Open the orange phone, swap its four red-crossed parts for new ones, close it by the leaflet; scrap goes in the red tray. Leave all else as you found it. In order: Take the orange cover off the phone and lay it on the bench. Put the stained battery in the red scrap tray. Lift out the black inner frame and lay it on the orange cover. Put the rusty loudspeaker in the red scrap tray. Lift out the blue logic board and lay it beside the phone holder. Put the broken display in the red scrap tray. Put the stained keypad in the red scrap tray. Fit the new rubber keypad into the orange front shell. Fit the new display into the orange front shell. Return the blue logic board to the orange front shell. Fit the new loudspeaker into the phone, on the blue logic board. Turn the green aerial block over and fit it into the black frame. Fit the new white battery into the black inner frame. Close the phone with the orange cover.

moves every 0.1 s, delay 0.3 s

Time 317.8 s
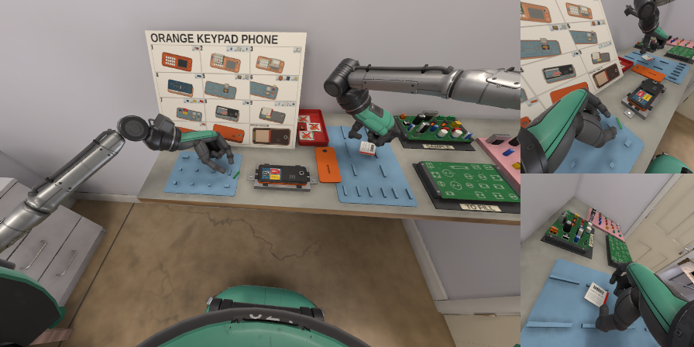C554 R580599350517598502590485459027t516518606i516577607m506543575r490540566l478539560e587529289 L477599330551580469448500415010t515471624i515436625m506456574r490460566l479461560e391573256 E505546

R500500500500500500500
R500500500
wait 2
L505501497
L511504495
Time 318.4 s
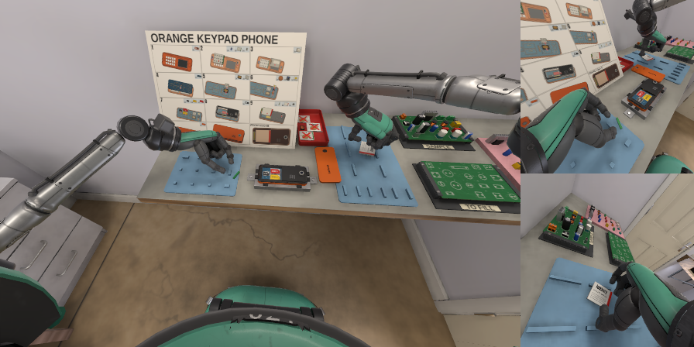C554 R581601350517598503590485458027t516518606i516577607m506543575r490540566l478539560e587530289 L477599330551580469448500415010t515471624i515436625m506456574r490460566l479461560e391573256 E505546

L513505495499501499500
L511505495
L507506497
L503507499
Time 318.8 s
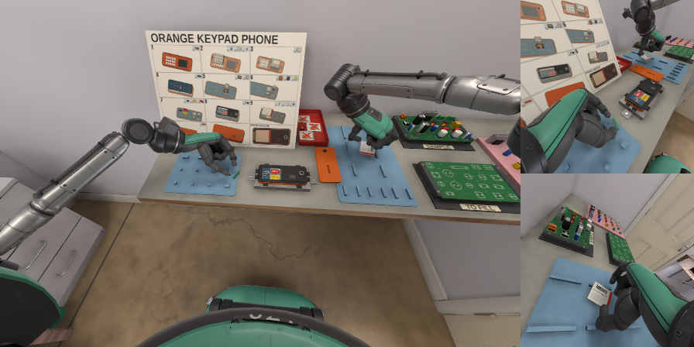C554 R581601350517598503590485458027t516518606i516577607m506543575r490540566l478539560e587530289 L480601328552579468447500415010t515471624i515436625m506456574r490460566l479461560e392575256 E505546

hold
L500501500
hold
hold
